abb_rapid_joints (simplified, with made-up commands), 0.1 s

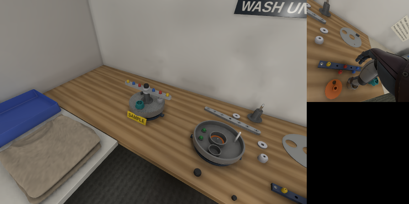R joints 120 69 -132 124 -128 71 -86, 462 -303 113, 0 0 -100, 87 -50 0, 51, tips 13 8 105, 20 71 105, 5 71 105, -8 34 55, -18 32 50. Torso joints 609. Base. Camera 124 42 541, 66 41 -63, 52 -85 0
MoveAbsJ [119.5,69.0,-131.5,124.3,-128.0,71.2,-86.3], v10, fine, tool0;
g_MoveTo 50.7;
Set_thumb [12.7,7.7,104.7];
Set_index [20.1,70.8,105.3];
Set_middle [5.4,71.2,105.4];
Set_ring [-8.0,34.2,54.9];
Set_little [-17.8,32.4,50.2];
Set_torso [608.8];
Set_base [0.0,0.0,0.0];

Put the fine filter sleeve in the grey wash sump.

MoveAbsJ [115.2,79.5,-128.5,125.6,-132.5,70.2,-93.5], v500, fine, tool0;
g_MoveTo 51.1;
Set_thumb [13.1,7.2,104.5];
Set_index [20.1,71.0,105.3];
Set_middle [5.4,71.3,105.4];
Set_ring [-8.0,34.3,54.2];
Set_little [-17.3,32.3,50.1];
Set_torso [607.6];
Set_base [0.0,-0.2,0.0];
